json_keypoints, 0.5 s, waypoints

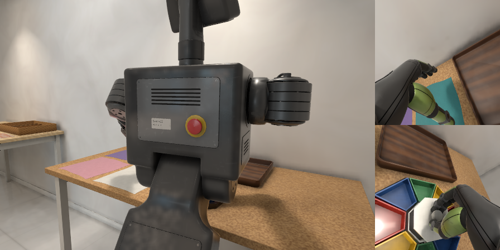R 264 94 97, 0 -1 -100, 77 -64 0, 14, tips 15 31 124, 24 59 125, 6 61 125, -10 43 56, -22 42 51. L 546 198 210, 0 0 -100, -100 0 0, 96, tips 15 12 123, 21 -106 124, 4 -106 125, -13 -107 122, -28 -104 102. Base. Camera -499 -218 386, 91 40 -14, 40 -91 1
{"right": {"points": [263.9, 94.5, 216.7, 251.0, 104.6, 96.7, 276.9, 82.9, 96.8], "thumb": [15.1, 31.2, 123.8], "index": [23.6, 59.0, 124.9], "middle": [5.9, 60.9, 125.0], "ring": [-9.7, 42.8, 55.9], "little": [-21.9, 41.7, 51.0]}, "left": {"points": [546.3, 198.5, 329.6, 488.0, 198.3, 209.8, 604.0, 198.3, 209.5], "thumb": [15.0, 12.0, 123.1], "index": [21.1, -105.7, 124.2], "middle": [4.0, -106.2, 125.3], "ring": [-12.6, -106.9, 121.5], "little": [-28.1, -104.4, 102.2]}, "base": [0.0, 0.0, 0.000]}

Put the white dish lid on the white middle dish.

{"right": {"points": [264.5, 94.2, 209.4, 256.5, 100.4, 89.4, 272.2, 87.6, 89.4], "thumb": [17.0, 46.9, 118.9], "index": [22.1, 51.4, 122.2], "middle": [5.7, 54.3, 122.2], "ring": [-9.8, 43.1, 55.8], "little": [-21.5, 41.4, 51.2]}, "left": {"points": [546.3, 197.9, 330.2, 488.1, 197.9, 210.3, 604.1, 197.9, 210.1]}, "base": [-0.2, 0.4, 0.000]}
